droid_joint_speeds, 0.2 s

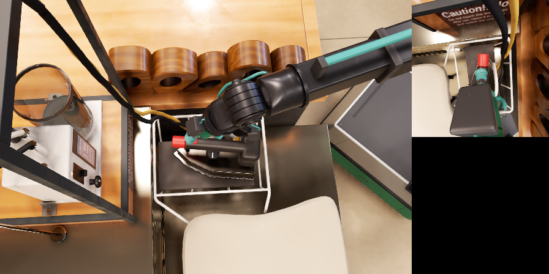R joints -63 92 136 145 -7 -59 13, 465 759 97, 34 43 -84, 78 -63 -1, 40. Torso joints 617. Camera 272 914 951, 19 -20 -96, -74 -67 -1

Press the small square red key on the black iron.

[0.00, -0.05, 0.006, 0.006, 0.00, 0.05, 0.01, 0.00, 0.000]
